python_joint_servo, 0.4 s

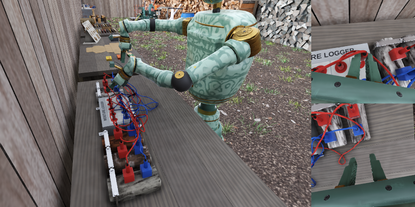R joints 89 62 -81 106 113 -105 77, 488 -332 212, 18 -1 -98, -1 -100 1, 28. L joints 66 1 -73 71 43 -70 68, 615 -93 131, 67 -29 -68, -40 -92 0, 12. Torso joints 382. Base. Camera 671 848 578, -29 -81 -51, -94 33 0
right.servo_j([1.548, 1.091, -1.417, 1.853, 1.980, -1.831, 1.345])
right.gripper.move(0.028)
left.servo_j([1.147, 0.011, -1.268, 1.233, 0.753, -1.230, 1.180])
left.gripper.move(0.012)
torso.move(0.382)
base.move(0.000, 0.000, 0.000)

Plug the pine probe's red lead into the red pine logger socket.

right.servo_j([1.548, 1.091, -1.417, 1.852, 1.980, -1.830, 1.344])
left.servo_j([1.139, 0.009, -1.276, 1.223, 0.734, -1.214, 1.178])
left.gripper.move(0.000)
